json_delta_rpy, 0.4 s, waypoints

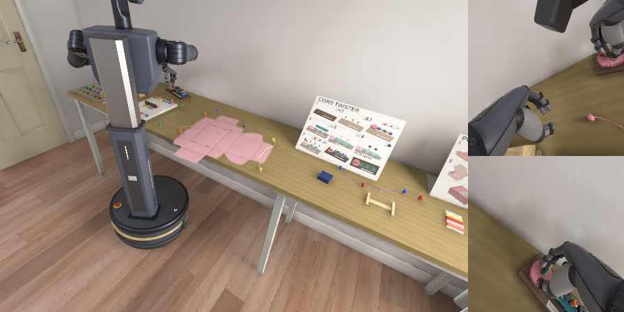R 649 -22 67, 0 0 -100, 88 -48 0, 22, tips 15 29 124, 24 65 125, 7 68 127, -10 40 66, -22 39 60. L 641 199 93, 0 0 -100, -97 26 0, 22, tips 15 -28 124, 24 -65 125, 7 -65 125, -10 -40 66, -22 -39 60. Base. Camera -1143 -525 723, 81 -2 -59, 3 -100 8

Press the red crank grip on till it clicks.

{"right": {"position": {"x": 0.5, "y": 0.2, "z": 17.9}, "rotation": {"roll": 0.2, "pitch": 0.1, "yaw": 0.0}, "grip": 0.22, "thumb": {"thumb_x": 0.2, "thumb_y": 0.4, "thumb_z": 0.0}, "index": {"index_x": 0.0, "index_y": 0.3, "index_z": -0.1}, "middle": {"middle_x": -0.3, "middle_y": -2.3, "middle_z": -1.6}, "ring": {"ring_x": -0.1, "ring_y": 0.7, "ring_z": -0.7}, "little": {"little_x": 0.5, "little_y": 0.1, "little_z": -0.9}}, "left": {"position": {"x": -0.3, "y": -0.4, "z": 0.3}, "thumb": {"thumb_x": -0.1, "thumb_y": 0.0, "thumb_z": 0.0}, "index": {"index_x": 0.0, "index_y": -0.1, "index_z": 0.0}, "middle": {"middle_x": 0.0, "middle_y": -0.1, "middle_z": 0.0}, "ring": {"ring_x": -0.1, "ring_y": -0.4, "ring_z": -0.6}, "little": {"little_x": 0.2, "little_y": 0.0, "little_z": 0.0}}, "base": {"forward": -0.8, "left": 0.0, "turn_left": 0.0}}
